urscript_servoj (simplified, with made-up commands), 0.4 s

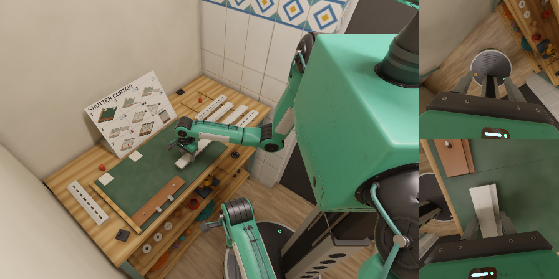R joints 5 6 9 88 5 -94 120, 488 -351 55, 0 1 -100, 78 -63 -1, 49. L joints 18 29 -67 123 28 -102 73, 304 81 167, 0 0 -100, 0 -100 0, 74. Torso joints 945. Base. Camera 377 347 980, 0 -66 -75, -100 0 0
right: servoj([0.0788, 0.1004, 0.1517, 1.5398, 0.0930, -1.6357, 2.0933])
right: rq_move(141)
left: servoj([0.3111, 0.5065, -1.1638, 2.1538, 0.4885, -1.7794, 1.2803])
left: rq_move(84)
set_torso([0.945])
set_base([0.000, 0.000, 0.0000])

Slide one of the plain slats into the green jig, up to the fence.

right: servoj([0.1001, 0.0832, 0.1375, 1.4677, 0.0662, -1.5870, 2.1112])
right: rq_move(164)
set_base([0.000, 0.000, 0.0003])
